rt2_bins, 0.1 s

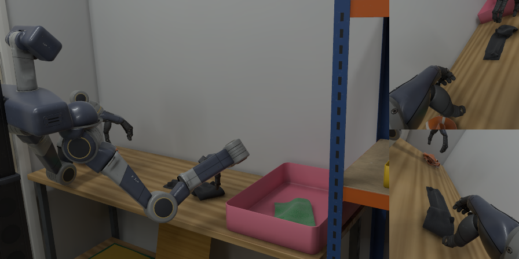R 556 -257 879, 13 33 -94, 36 86 35, 74, tips 15 2 124, 21 91 125, 4 92 125, -12 92 122, -27 90 109. L 466 186 963, 12 -6 -99, -90 41 -14, 70, tips 15 -4 124, 21 -89 125, 4 -89 125, -13 -90 122, -28 -91 108. Base. Camera -558 -1392 1522, 65 71 -28, 73 -69 -5

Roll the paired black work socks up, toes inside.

0 128 129 121 128 128 126 85 128 128 128 128 128 128 128 128 128 128 128 128 128 128 128 128 128 128 128 128 128 70 128 128 128 128 128 128 128 128 128 128 128 128 128 128 128 128 128 128
